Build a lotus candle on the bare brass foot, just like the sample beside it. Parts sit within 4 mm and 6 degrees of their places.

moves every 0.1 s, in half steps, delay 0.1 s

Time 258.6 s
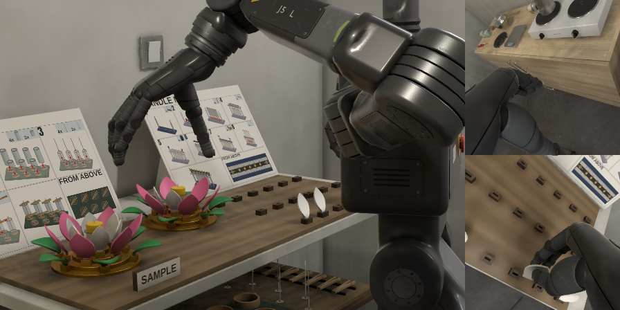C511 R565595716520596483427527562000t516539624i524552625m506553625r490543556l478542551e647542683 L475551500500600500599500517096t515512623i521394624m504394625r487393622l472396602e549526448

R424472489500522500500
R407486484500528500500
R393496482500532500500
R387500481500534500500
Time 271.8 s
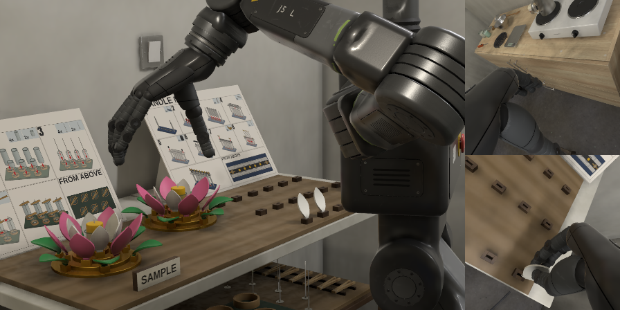C511 R588605742521596483425527561000t515539624i524552626m507552625r490540560l479540554e649544681 L474551500500600500599500517096t515512623i521394624m504394625r487393622l472396602e549526448

Rr500501498l500501498
hold
hold
R498490501r500501499l500501499
R498478501
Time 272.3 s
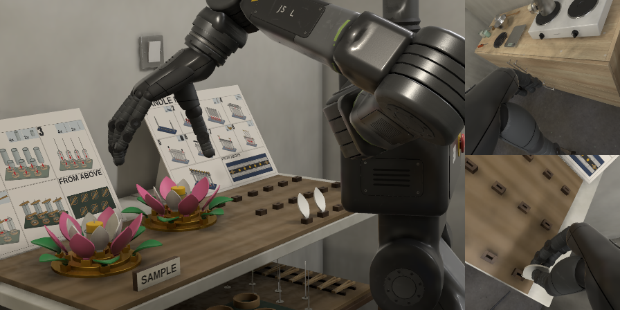C511 R588605742521596483425527561000t515539624i524552626m507552625r490541557l478541552e649544681 L474551500500600500599500517096t515512623i521394624m504394625r487393622l472396602e549526448

R499462498
R495448496t501510497r499501499
R484442491500492500500e502500499
R470444484500480500500
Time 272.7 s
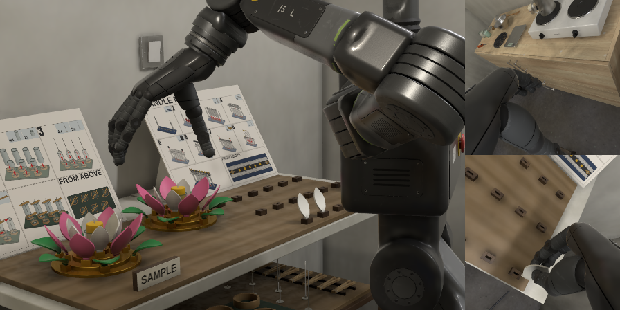C511 R587596742521596483425527561000t515539624i524552625m507552625r490542556l478542551e649542681 L474551500500600500599500517096t515512623i521394624m504394625r487393622l472396602e549526448

R450458474500462500500
R435474462500448500500
R418486452500436500500
R408494447500430500500
